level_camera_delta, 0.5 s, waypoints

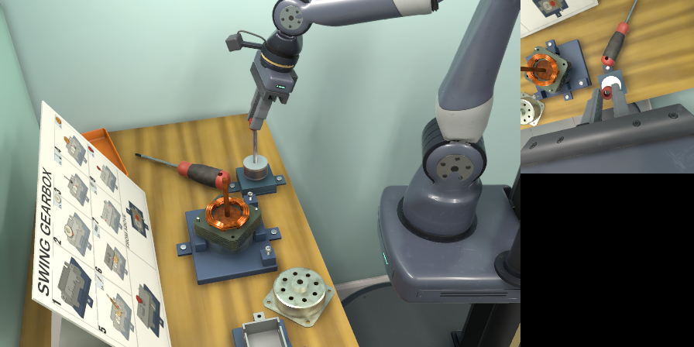R -18 625 927, -33 94 -7, -22 0 98, 18. Base. Camera 791, -1 63 77, 100 1 0

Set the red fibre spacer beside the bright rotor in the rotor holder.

R499506500500500500494 B500500500
